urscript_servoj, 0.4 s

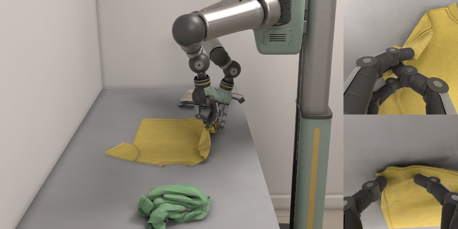R joints 70 24 -128 130 -66 -60 100, 280 -126 28, 30 4 -95, -8 100 2, 37, tips 0 -29 145, 23 99 132, 0 26 146, -23 101 130. L joints 86 46 -113 135 -72 -12 14, 294 190 127, -14 -2 -99, 94 31 -14, 0, tips 0 -3 140, 23 8 141, 0 -16 149, -23 8 140. Torso joints 836. Base. Camera 200 1886 763, 13 -93 -33, -99 -13 -3
servoj([1.2196, 0.4167, -2.2304, 2.2645, -1.1575, -1.0545, 1.7409]) # right
rq_move(180) # right
set_thumb([0.000, -0.029, 0.145]) # right
set_index([0.023, 0.099, 0.132]) # right
set_middle([0.000, 0.026, 0.146]) # right
set_ring([-0.023, 0.101, 0.130]) # right
servoj([1.4999, 0.7956, -1.9745, 2.3507, -1.2603, -0.2155, 0.2499]) # left
rq_move(255) # left
set_thumb([0.000, -0.003, 0.140]) # left
set_index([0.023, 0.008, 0.141]) # left
set_middle([0.000, -0.016, 0.149]) # left
set_ring([-0.023, 0.008, 0.140]) # left
set_torso([0.836])
set_base([0.000, 0.000, 0.0000])

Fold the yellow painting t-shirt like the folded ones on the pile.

servoj([1.2166, 0.4184, -2.2329, 2.2591, -1.1447, -1.0570, 1.7276]) # right
rq_move(172) # right
set_thumb([0.000, -0.031, 0.145]) # right
set_index([0.023, 0.103, 0.128]) # right
set_middle([0.000, 0.029, 0.147]) # right
set_ring([-0.023, 0.102, 0.129]) # right
set_thumb([0.000, -0.016, 0.130]) # left
set_middle([0.000, 0.009, 0.139]) # left
set_ring([-0.023, 0.007, 0.140]) # left
